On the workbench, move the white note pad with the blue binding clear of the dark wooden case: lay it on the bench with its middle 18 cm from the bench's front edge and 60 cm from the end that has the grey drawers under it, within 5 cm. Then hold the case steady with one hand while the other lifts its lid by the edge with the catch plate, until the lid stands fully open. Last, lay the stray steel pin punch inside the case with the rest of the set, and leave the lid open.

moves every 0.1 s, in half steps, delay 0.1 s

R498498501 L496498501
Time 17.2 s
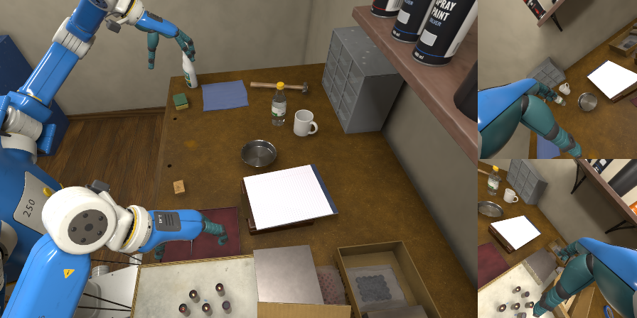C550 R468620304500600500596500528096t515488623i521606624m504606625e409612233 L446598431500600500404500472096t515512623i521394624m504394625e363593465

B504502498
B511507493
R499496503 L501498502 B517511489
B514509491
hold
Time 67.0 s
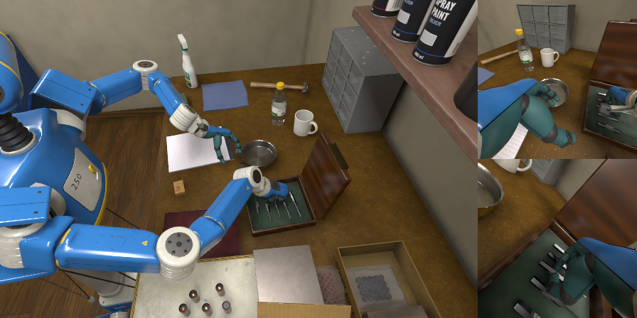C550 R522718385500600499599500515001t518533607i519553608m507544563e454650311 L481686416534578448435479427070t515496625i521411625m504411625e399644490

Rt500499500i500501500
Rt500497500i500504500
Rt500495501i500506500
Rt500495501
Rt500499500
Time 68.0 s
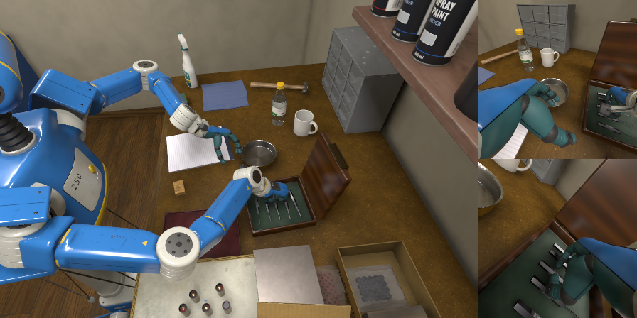C550 R522718384500600499599500515006t518531607i519559608m507544563e454650311 L482686416534578448435479427070t515496625i521411625m504411625e399644490

R497476497m500499505
R497460499m500500506
R495446498m500500506e508468493
R490432491m500500506
R479426480i500500499m500499505
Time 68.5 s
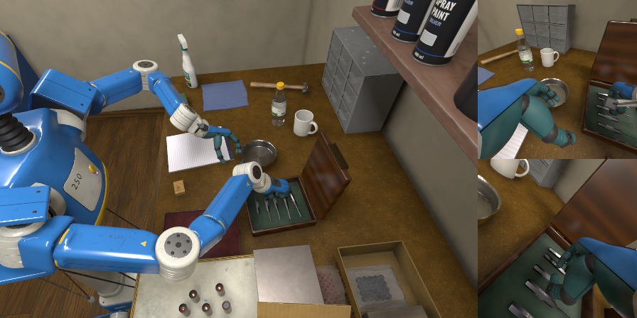C550 R522713384500600499599500515007t518531606i518562608m507544568e454646309 L482686416534578448435479427070t515496625i521411625m504411625e399644490

R461428466
R446430450
R436432439
R432434436
R431436439501500502500e481462424
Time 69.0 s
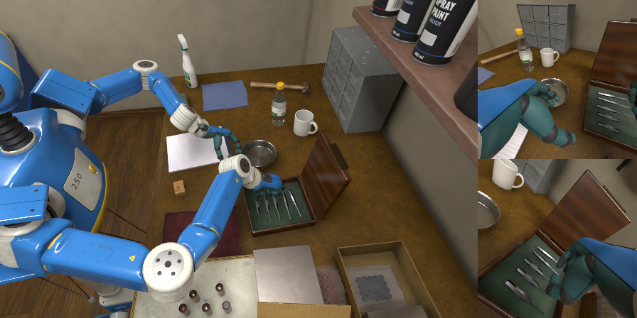C550 R512694376501600500599499515006t518531606i518562608m507543574e454638294 L482686416534578447435479427070t515496625i521411625m504411625e399644490

R434440442e479460429
R445450453
R464466467
R481480484
hold
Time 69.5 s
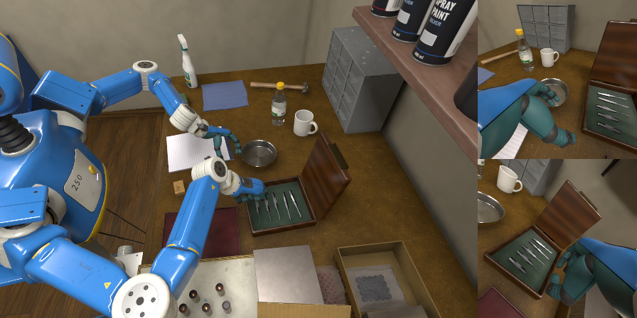C550 R498681364501600500599499515006t518531606i518562608m507543574e449630279 L481686416534578448435479427070t515496625i521411625m504411625e399645490

hold
hold
hold
hold
hold
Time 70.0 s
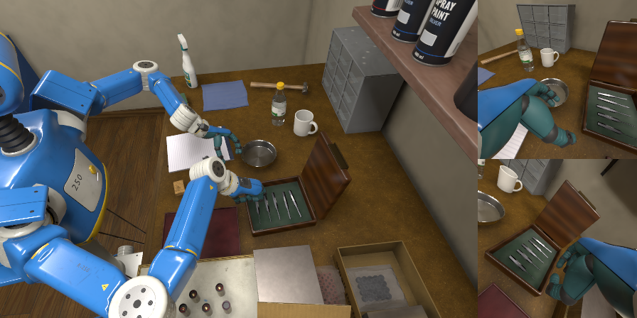C550 R497681363500600500599500515006t518531606i518562608m507543574e448629278 L482686416534578448435479427070t515496625i521411625m504411625e399645490

hold
hold
hold
hold
hold
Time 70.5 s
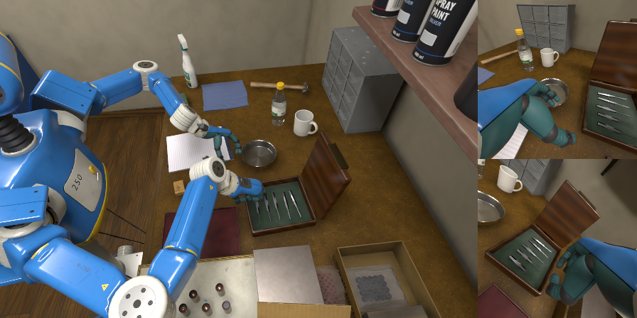C550 R497681363500600500599500515006t518531606i518562608m507543574e448629278 L482686416534578448435479427070t515496625i521411625m504411625e399645490

done
